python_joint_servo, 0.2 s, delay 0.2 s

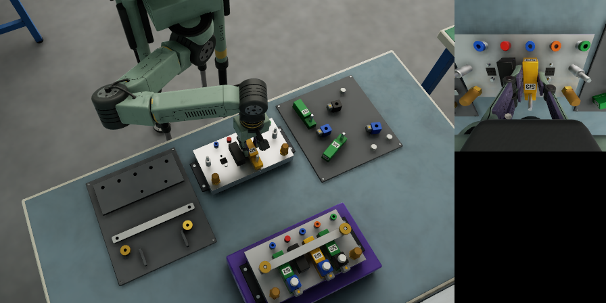R joints 61 105 -68 122 -66 100 66, 592 22 68, 0 0 -100, 1 100 0, 25. Torso joints 572. Base. Camera 1079 -246 1149, -41 17 -90, 41 91 -2
arm.servo_j([1.070, 1.830, -1.189, 2.137, -1.144, 1.742, 1.159])
arm.gripper.move(0.025)
torso.move(0.572)
base.move(0.000, 0.000, 0.000)

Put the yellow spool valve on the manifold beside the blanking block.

arm.servo_j([1.070, 1.829, -1.191, 2.138, -1.146, 1.740, 1.159])
arm.gripper.move(0.040)
